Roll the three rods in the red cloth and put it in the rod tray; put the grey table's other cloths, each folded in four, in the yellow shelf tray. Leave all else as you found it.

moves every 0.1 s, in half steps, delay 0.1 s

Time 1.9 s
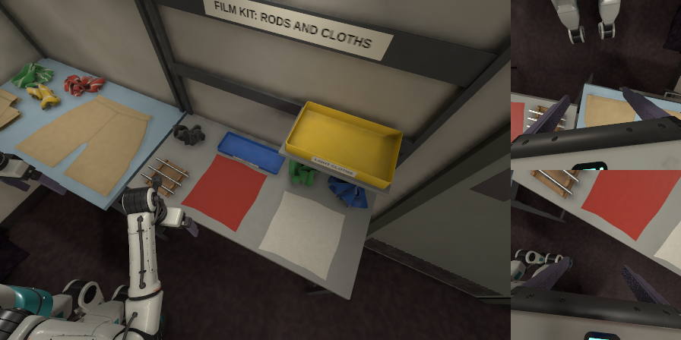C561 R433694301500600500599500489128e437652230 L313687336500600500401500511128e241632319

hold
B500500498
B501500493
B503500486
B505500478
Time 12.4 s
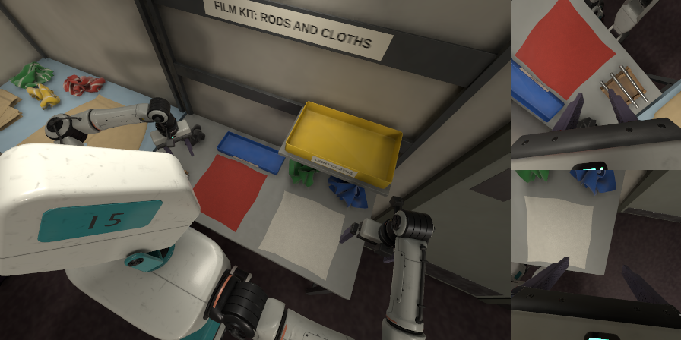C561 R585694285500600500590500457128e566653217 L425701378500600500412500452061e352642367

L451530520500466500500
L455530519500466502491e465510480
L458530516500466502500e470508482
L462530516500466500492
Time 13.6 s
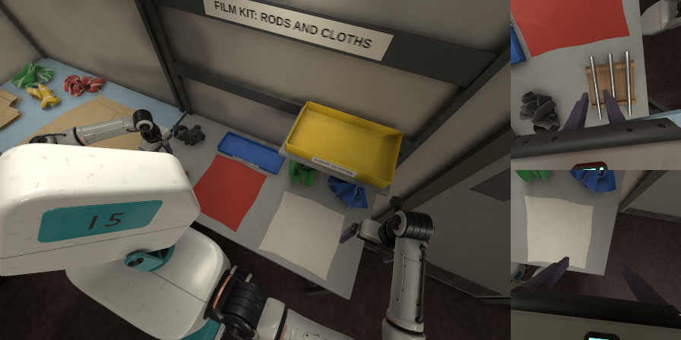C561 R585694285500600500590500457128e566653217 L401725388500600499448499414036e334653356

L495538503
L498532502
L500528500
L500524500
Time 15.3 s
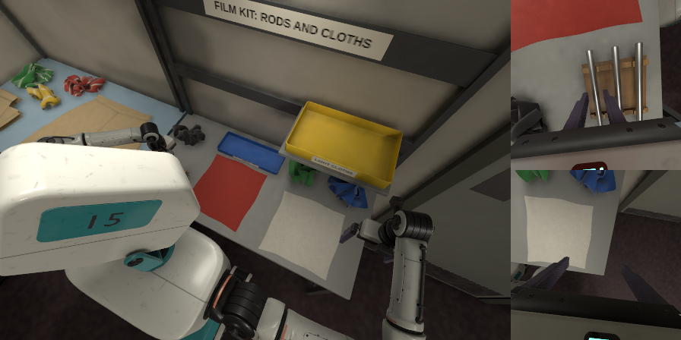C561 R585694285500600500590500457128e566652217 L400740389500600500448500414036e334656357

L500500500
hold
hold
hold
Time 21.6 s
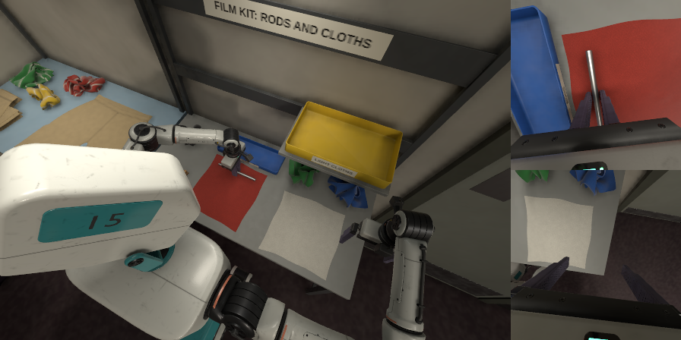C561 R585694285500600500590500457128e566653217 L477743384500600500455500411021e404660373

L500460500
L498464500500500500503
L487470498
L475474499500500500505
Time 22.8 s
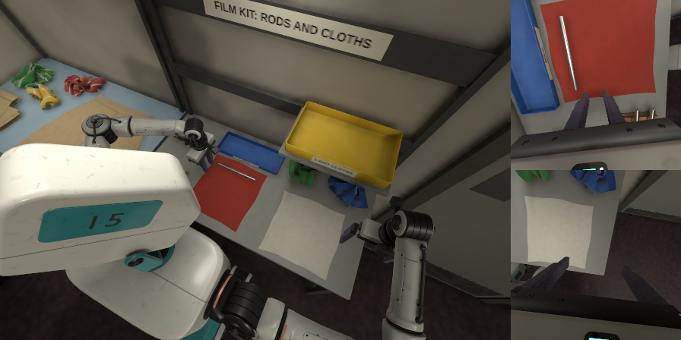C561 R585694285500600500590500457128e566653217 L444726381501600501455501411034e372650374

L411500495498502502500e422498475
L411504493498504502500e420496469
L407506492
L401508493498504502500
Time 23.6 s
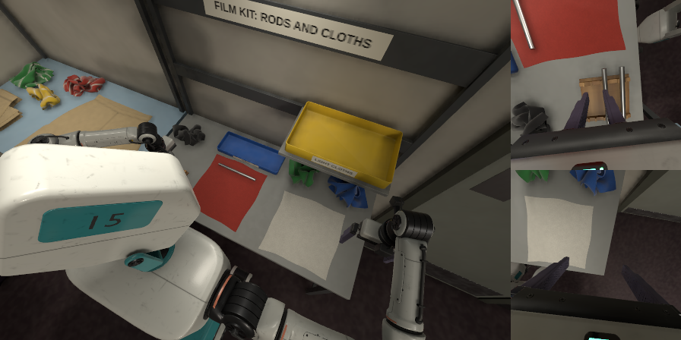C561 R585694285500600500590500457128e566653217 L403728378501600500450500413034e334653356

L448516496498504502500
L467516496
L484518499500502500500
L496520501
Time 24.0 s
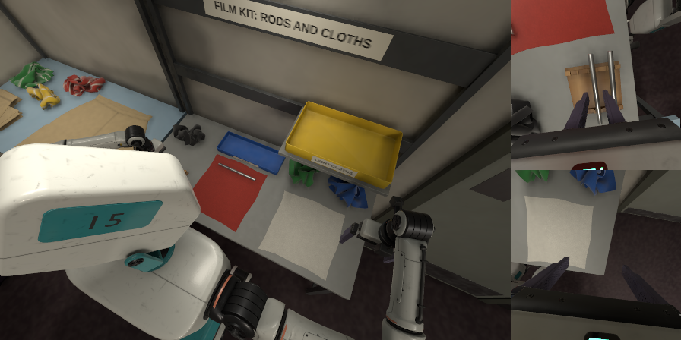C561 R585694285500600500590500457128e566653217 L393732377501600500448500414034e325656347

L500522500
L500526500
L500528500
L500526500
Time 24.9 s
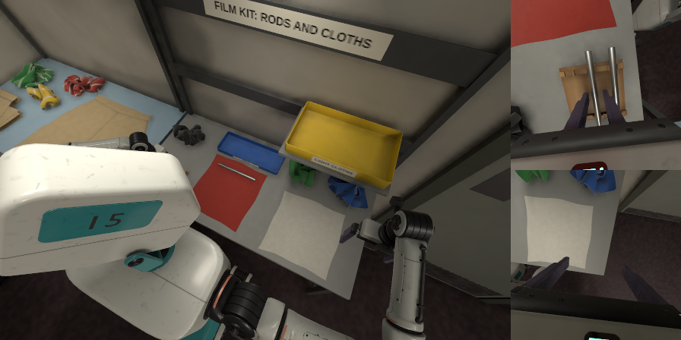C561 R585694285500600500590500457128e566653217 L393740377501600500448500415034e325657348

L500500500
hold
hold
hold
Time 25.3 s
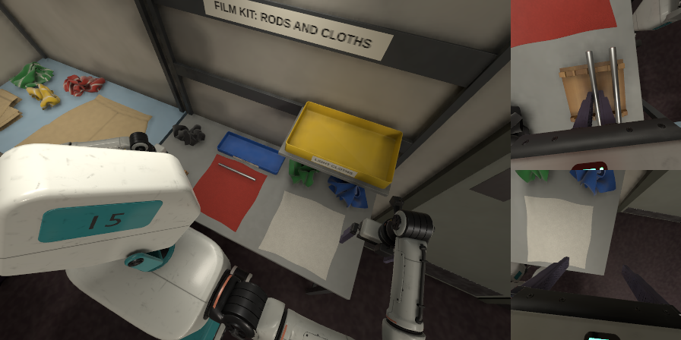C561 R585694285500600500590500457128e566653217 L393740377501600500448500415014e326657348

hold
hold
L500482500
L500466500
L500460500
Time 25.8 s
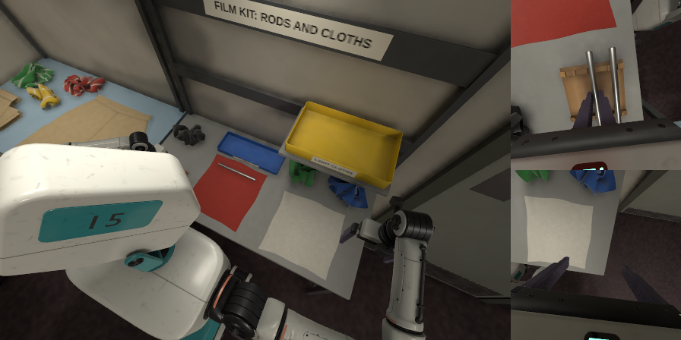C561 R585694285500600500590500457128e566653217 L393739377501600500448500415014e325657348

L500464500
L500468502
L502474502
L513478502
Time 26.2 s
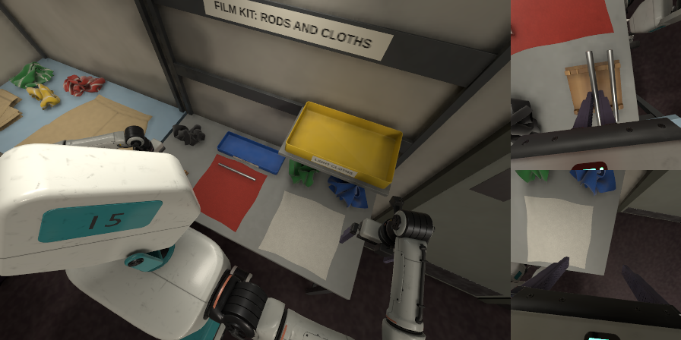C561 R585694285500600500590500457128e566653217 L393731377501600500448500415014e325656347

L525482501
L541484502e531486533
L556484503e543478542
L572486502e557484552
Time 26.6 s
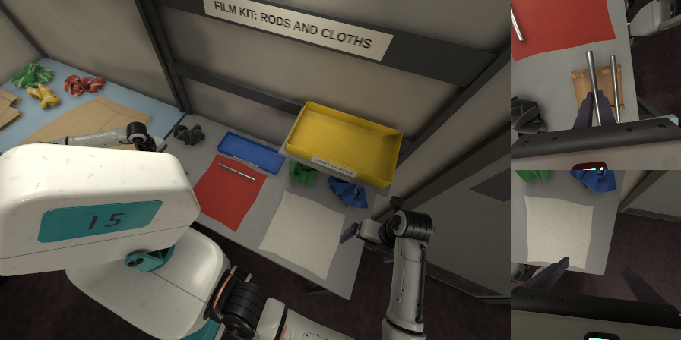C561 R585694285500600500590500457128e566652217 L399727378500600500448500415014e328654351

L582488502e564486553
L588490501
L590490500
L587494499
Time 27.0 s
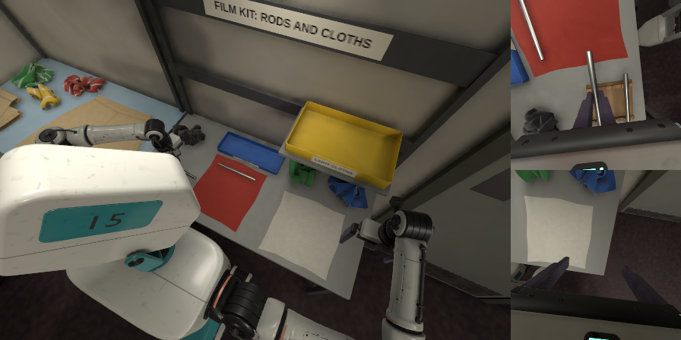C561 R585694285500600500590500457128e566653217 L416724378500600500448500415014e343650363

L586498499
L584502500
L586506499502496500500
L592510500
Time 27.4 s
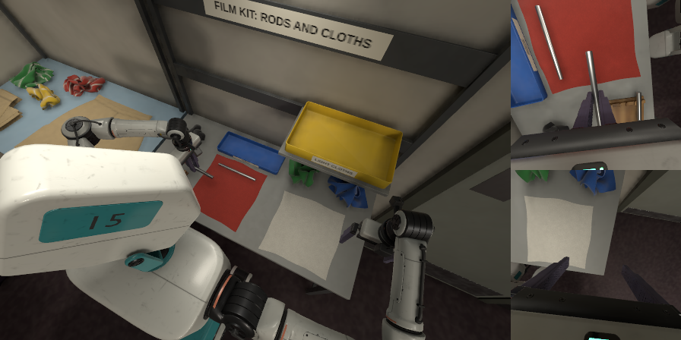C561 R585694285500600500590500457128e566653217 L435723378500600499448499415014e360649371

L596514499500496498500e595502518
L597518497500496498500e596504511
L593522498502496498500e591506504
L583526498502496500500e586514499
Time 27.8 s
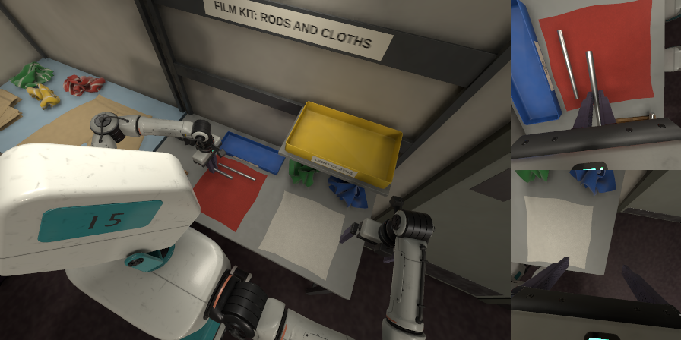C561 R585694285500600500590500457128e566652217 L455726377499600499451499413014e381650375

L571528498502496500500e573516496
L553528500502496498500
L533528502
L515532501
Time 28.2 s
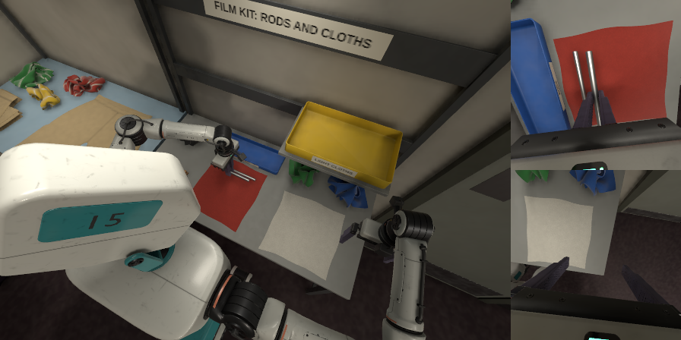C561 R585694285500600500590500457128e566652217 L471732377499600500454500411014e398653374

L504536501500498500500
L500538500
L500532500
L500522500
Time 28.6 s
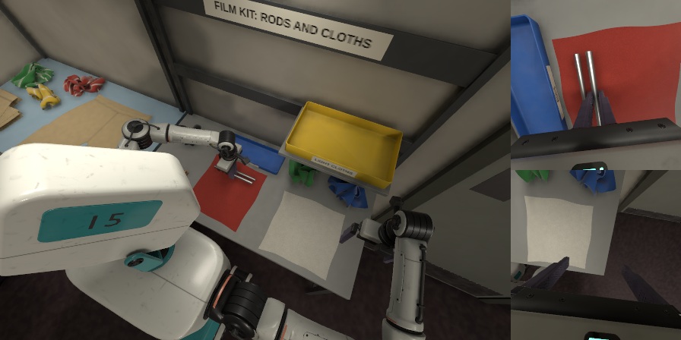C561 R585694285500600500590500457128e566653217 L473740377499600500455499411014e400657374

L498514500
L498508500
L500504500
hold
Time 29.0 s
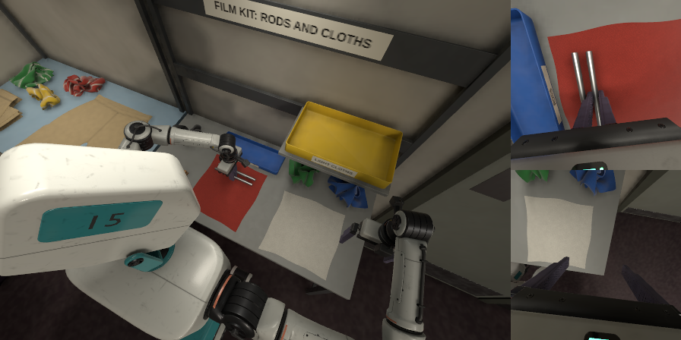C561 R585694285500600500590500457128e566653217 L473744377500600500455500411014e400659374

hold
hold
L500502500500500500510
L500502500500500500507
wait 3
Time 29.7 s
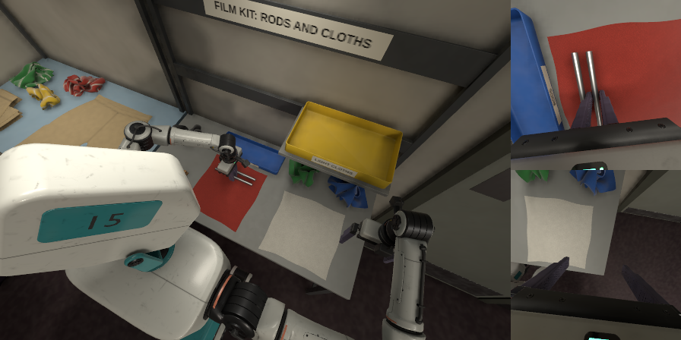C561 R585694285500600500590500457128e566652217 L473744377500600500455500411024e400659374

hold
hold
hold
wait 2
L500482500
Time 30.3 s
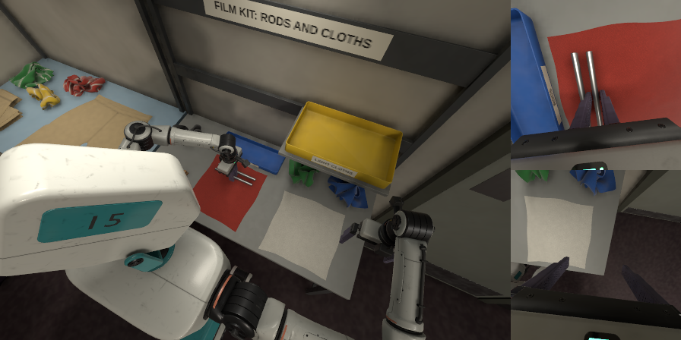C561 R585694285500600500590500457128e566653217 L473744377500600500455500411021e400659374

L500464500
L500458500
L498464498500500500503
L487470498
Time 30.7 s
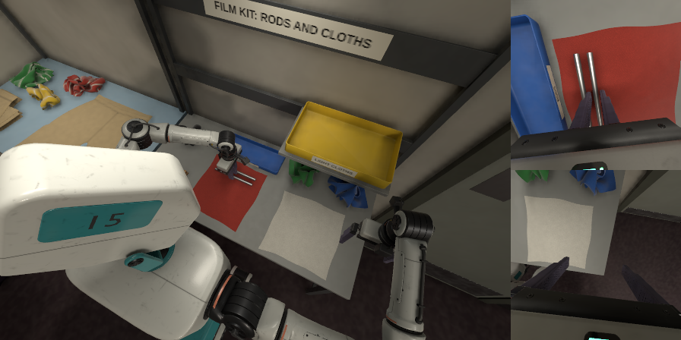C561 R585694285500600500590500457128e566653217 L473738377500600500455500411021e400656374

L475474497500500500505
L456474494
L437474492500500500508
L418478490
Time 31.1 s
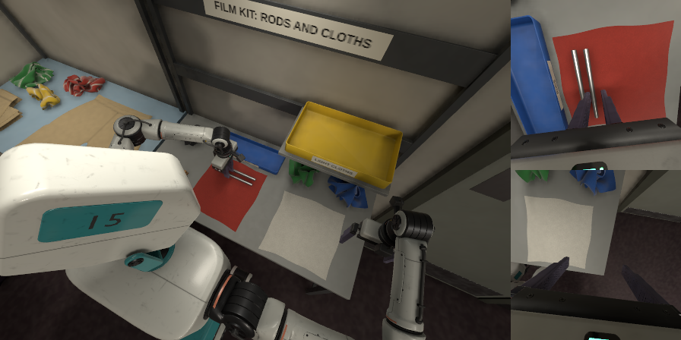C561 R585694285500600500590500457128e566653217 L468732376500600500455500411026e393653375

L408480490
L404482489
L402486487498500502505
L404490487
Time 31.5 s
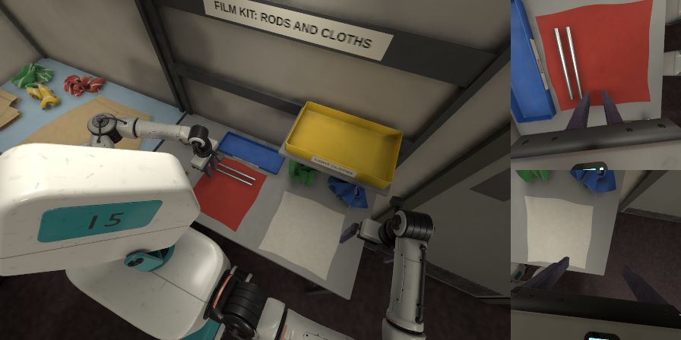C561 R585694285500600500590500457128e566653217 L448727374500600501455501411029e374650374

L406494488e413492473
L408500490498502500500
L408502490498504500500
L402506491498504502500
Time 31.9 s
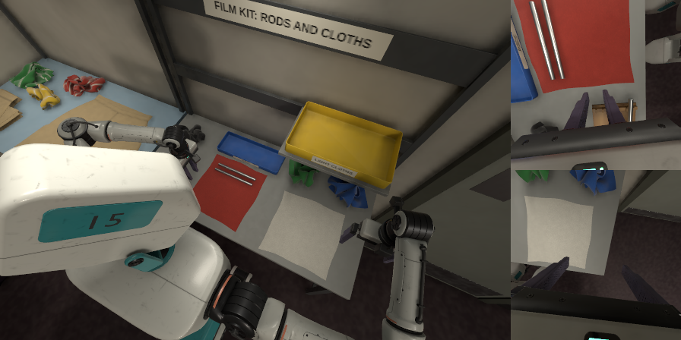C561 R585694285500600500590500457128e566653217 L428725371501600500454501411034e353649368

L396510490498504502500
L396512490500504502500
L400512489500504502500
L411514491498504500500
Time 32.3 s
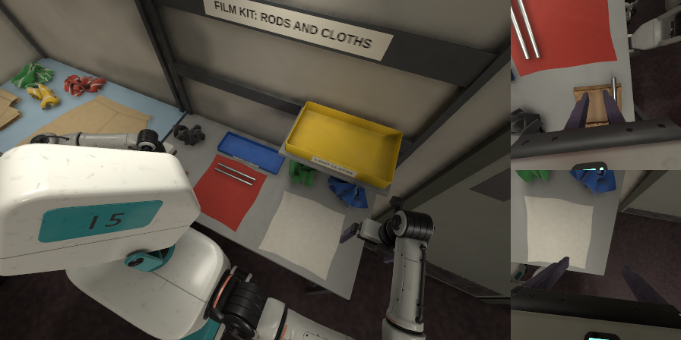C561 R585694285500600500590500457128e566653217 L406727369500600500452501413034e332653354

L425516493498504500500
L446516494500504502500
L465516497500504502500
L484518499
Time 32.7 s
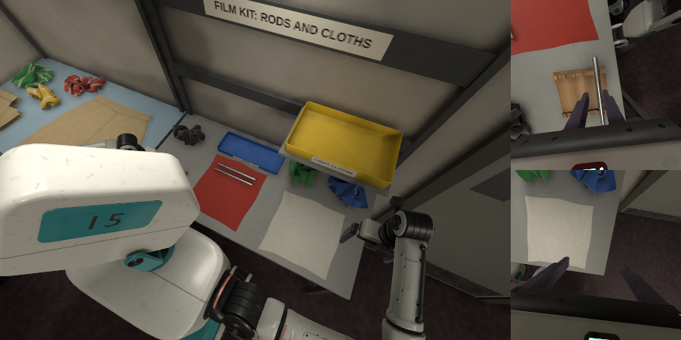C561 R585694285500600500590500457128e566653217 L389731368501600500449500414034e319657339

L494520499
L498522500
L500526500
L500528500
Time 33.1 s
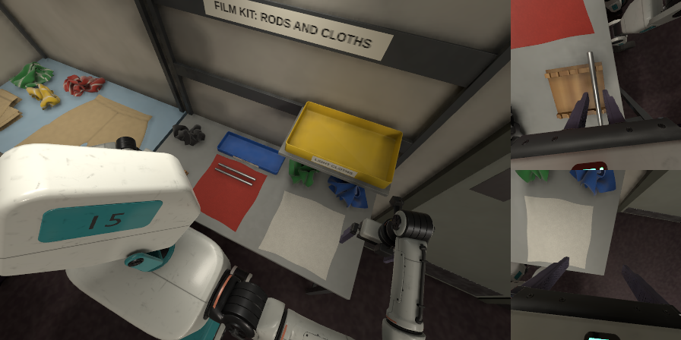C561 R585694285500600500590500457128e566653217 L387735367500600500448500415034e318657338

L502526500
L500516500
hold
hold
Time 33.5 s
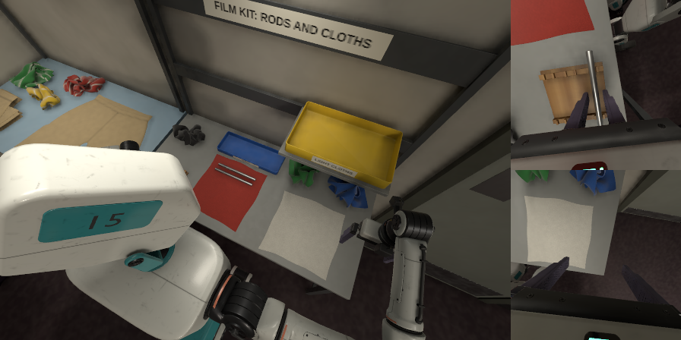C561 R585694285500600500590500457128e566653217 L387740367500600500448500415034e319658339

hold
L500500500500500500466
hold
hold
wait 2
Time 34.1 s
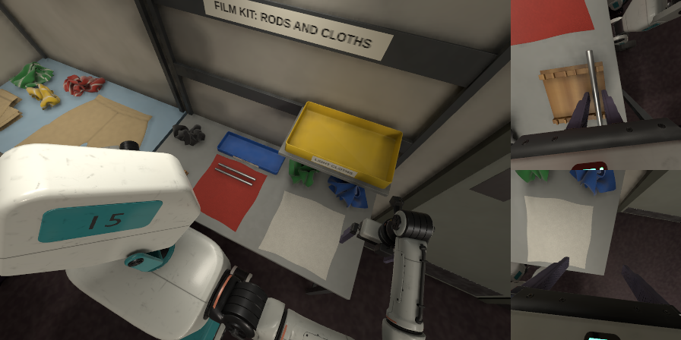C561 R585694285500600500590500457128e566653217 L387740367500600500448500415018e319658339

hold
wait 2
L500482502
L502466502
L502460500
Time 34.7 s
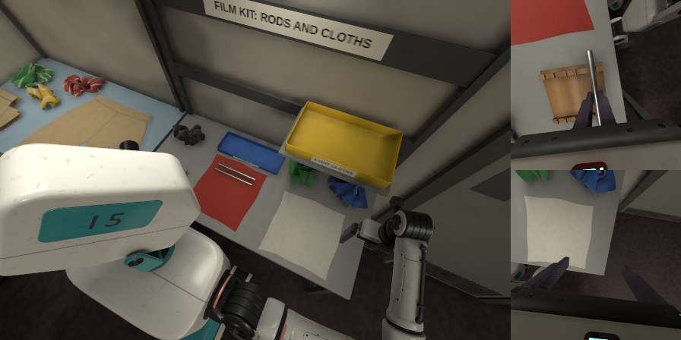C561 R585694285500600500590500457128e566653217 L387739367500600500448500415014e319658338

L500464498
L500470500
L504474501
L513478502
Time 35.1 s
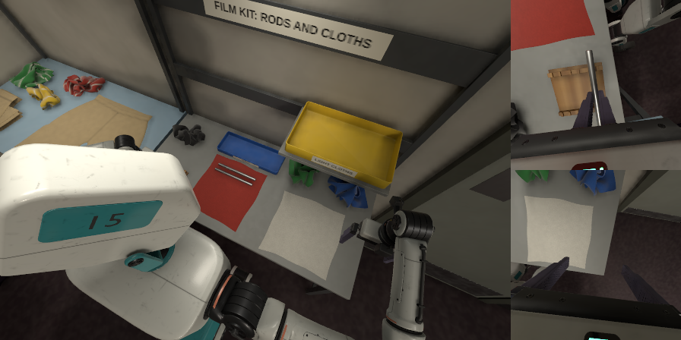C561 R585694285500600500590500457128e566653217 L387731367500600500448500415014e318657338

L525482501
L543484502
L562484504e544482557
L576486505e558472568
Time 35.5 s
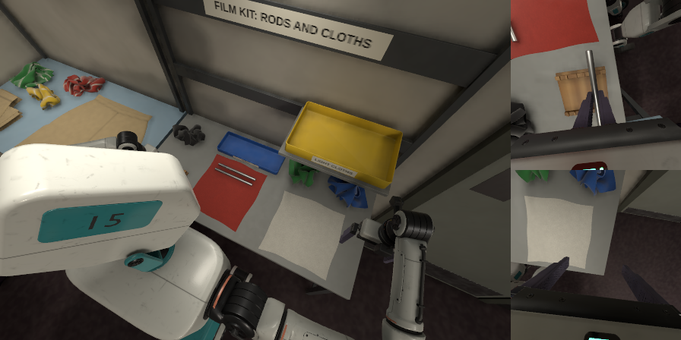C561 R585694285500600500590500457128e566653217 L393727368500600500448500415014e322656343

L587488505e567474570
L593488504
L594490502
L591494504
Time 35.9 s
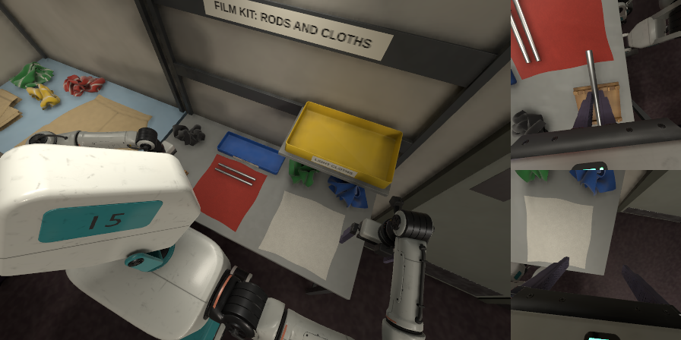C561 R585694285500600500590500457128e566653217 L411724369499600500448499415014e337651359

L588498503
L588500503
L588504503502498498500
L593510504502496498500e589494527
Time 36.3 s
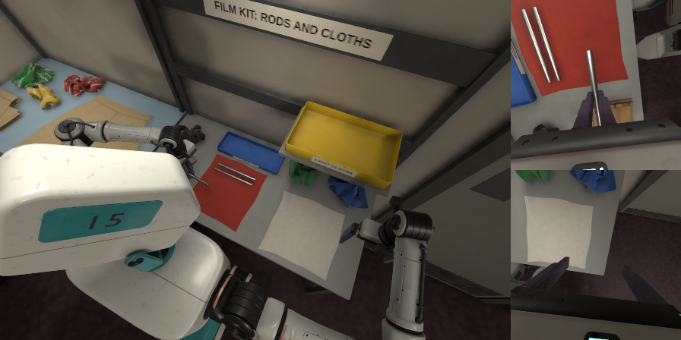C561 R585694285500600500590500457128e566653217 L431723369499600499448499415014e356648369

L598516503502496498500
L600518502500496500500
L596522501500496500500
L586526501502496498500
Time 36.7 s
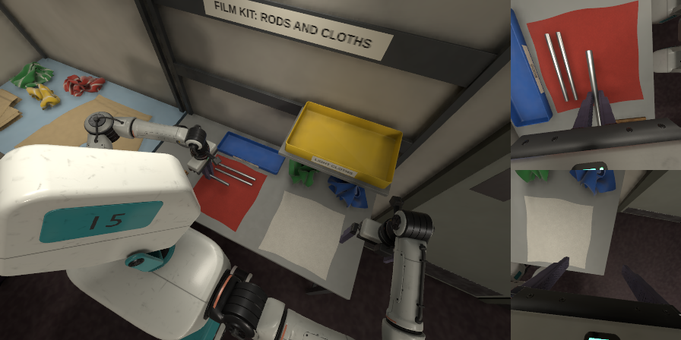C561 R585694285500600500590500457128e566653217 L452726370499600499451499413014e378649375

L571528500502496498500
L551526502502496498500
L533528502
L516532501
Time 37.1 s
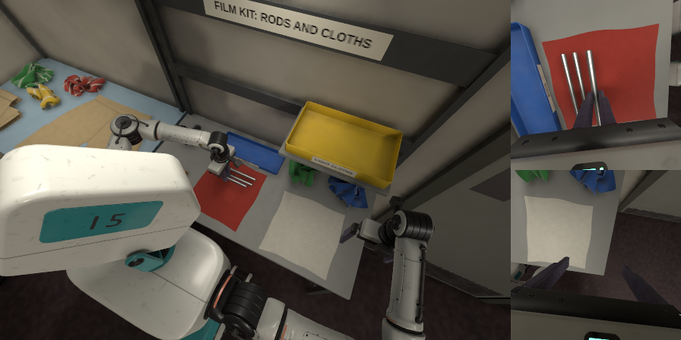C561 R585694285500600500590500457128e566653217 L468732370499600500454499411014e394652375

L504538501
L500536502
L500532500500498500500
L500522500
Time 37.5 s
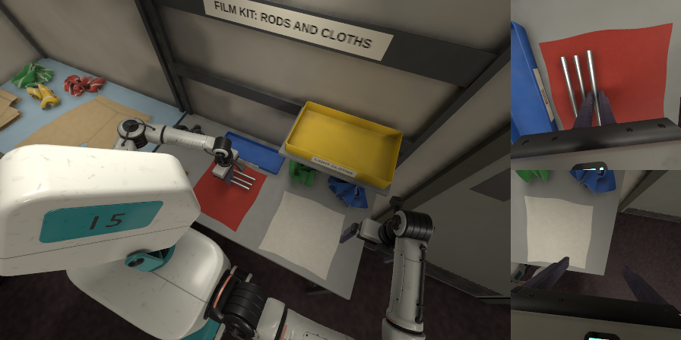C561 R585694285500600500590500457128e566653217 L470740370500600500454500411014e397657375

L498514500
L498508500
L500504500
hold
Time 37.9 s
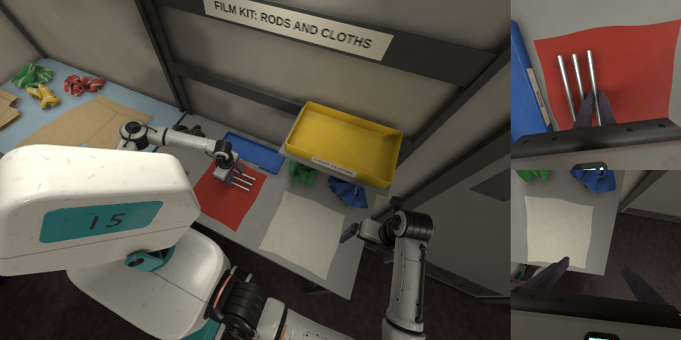C561 R585694285500600500590500457128e566653217 L470743370500600500455500411014e397658374

hold
L500500500
hold
L500500500500500500510
L500500500500500500507
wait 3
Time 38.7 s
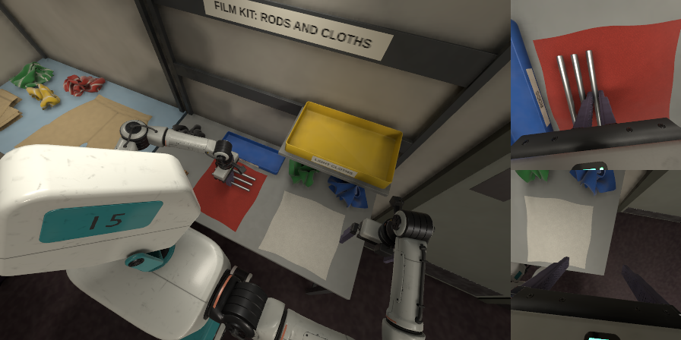C561 R585694285500600500590500457128e566653217 L470744370500600500455500411020e397659374

hold
hold
hold
L500484500
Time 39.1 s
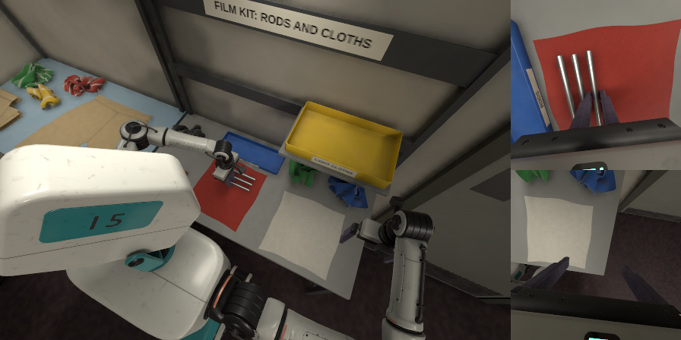C561 R585694285500600500590500457128e566653217 L470744370500600500455500411021e397659374

L500470500
L500468500
L500476500500500500526
L503482505
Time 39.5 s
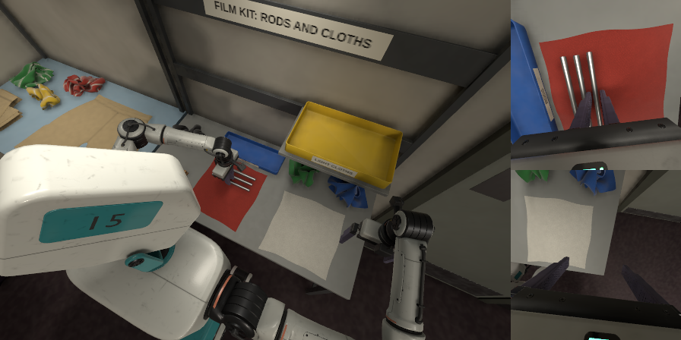C561 R585694285500600500590500457128e566653217 L470738370500600500455500411021e396656375

L505488513500500500540
L508492521500500500540
L511494524500500500540
L511496522500500500540
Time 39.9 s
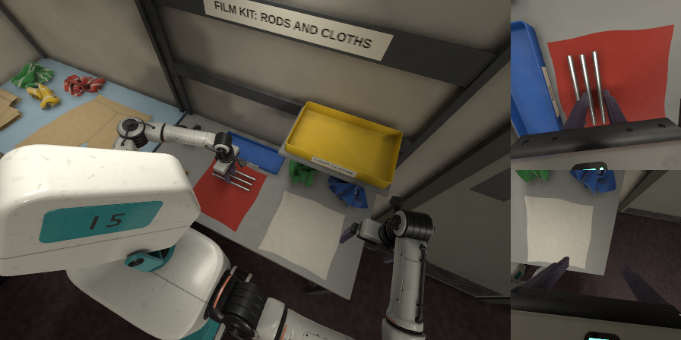C561 R585694285500600500590500457128e566653217 L471736373500600500455500411048e397655374

L509498516500500500539
L506504509
L500508502
L500512500
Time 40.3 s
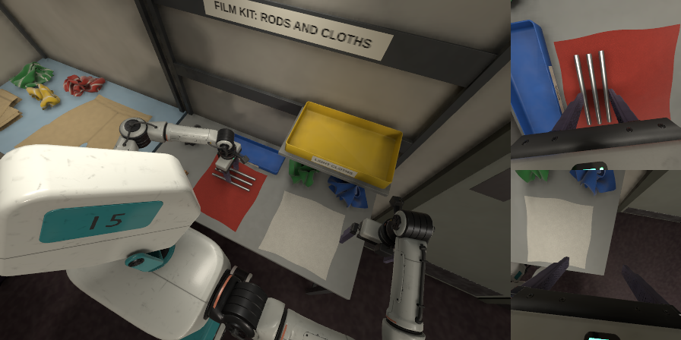C561 R585694285500600500590500457128e566653217 L473736376500600500455500411064e399655374

L500514500
L500518500
L500522500
L500524500e504506499
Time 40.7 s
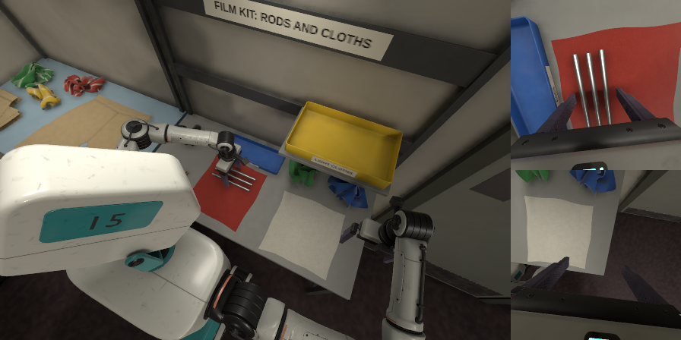C561 R585694285500600500590500457128e566653217 L473739376500600500455500411098e399657374

L500524500e504506499
L500516500e502504500
hold
hold
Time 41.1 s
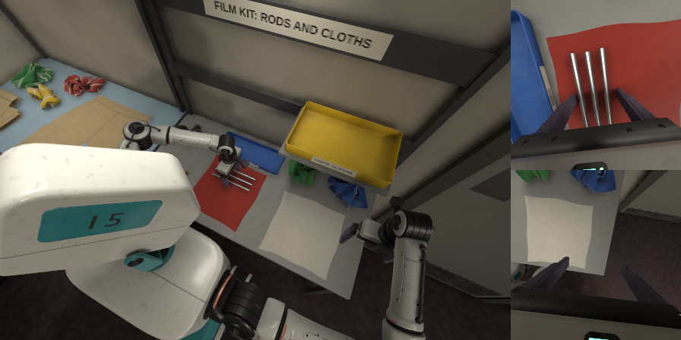C561 R585694285500600500590500457128e566653217 L473743376500600500455500411098e400658374

hold
L500500500500500500495
hold
hold
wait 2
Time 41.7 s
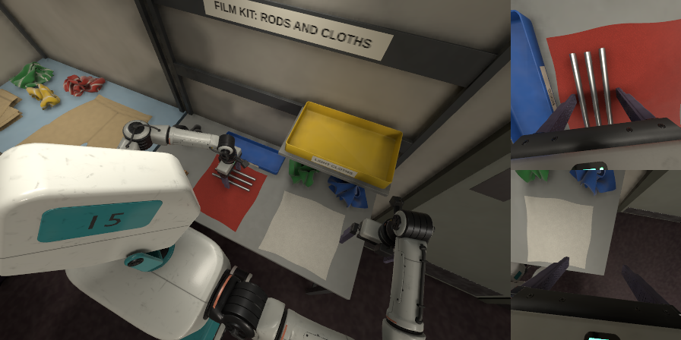C561 R585694285500600500590500457128e566652217 L473743376500600500455500411092e400658374

hold
L500500500500500500495
hold
L500500500500500500495
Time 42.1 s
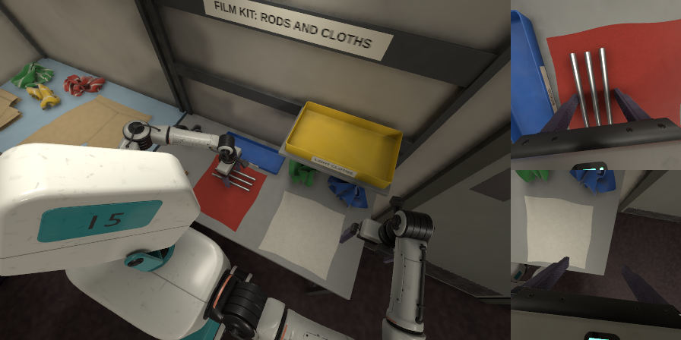C561 R585694285500600500590500457128e566652217 L473743376500600500455500411088e400658374

hold
L500500500500500500495
hold
L500500500500500500495
